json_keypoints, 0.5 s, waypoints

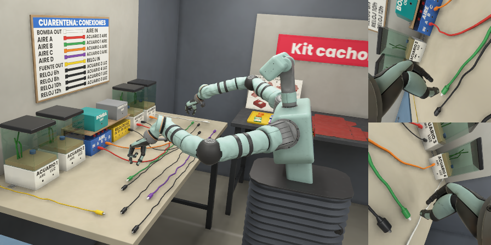R 679 -494 894, 3 -37 -93, 100 7 0, 9, tips 13 24 105, 13 55 105, 6 36 63. L 656 345 892, 2 37 -93, -100 5 -1, 9, tips 12 -24 105, 13 -55 105, 6 -36 62. Base. Camera 63 1536 1501, 29 -91 -30, -94 -33 7
{"right": {"points": [675.4, -449.2, 1005.0, 664.2, -495.0, 893.7, 692.9, -493.1, 893.8], "thumb": [12.5, 24.1, 104.6], "index": [12.8, 54.7, 105.1], "middle": [5.7, 36.1, 62.5]}, "left": {"points": [653.1, 300.7, 1003.3, 641.8, 345.6, 891.7, 670.4, 344.2, 891.9], "thumb": [12.1, -24.2, 104.7], "index": [12.6, -54.6, 105.3], "middle": [5.5, -36.2, 62.0]}, "base": [0.0, 0.0, 0.000]}

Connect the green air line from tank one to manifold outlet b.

{"right": {"points": [679.6, -451.7, 1001.0, 668.1, -497.2, 889.6, 696.6, -495.4, 889.6], "thumb": [12.4, 23.5, 104.5], "index": [12.8, 54.5, 105.1], "middle": [5.6, 36.2, 62.7]}, "left": {"points": [657.2, 297.8, 1001.3, 645.3, 343.0, 889.9, 674.1, 341.6, 890.0], "thumb": [12.0, -23.4, 105.0], "index": [12.3, -55.1, 105.3], "middle": [5.7, -36.6, 61.8]}, "base": [-19.6, 13.2, 0.000]}
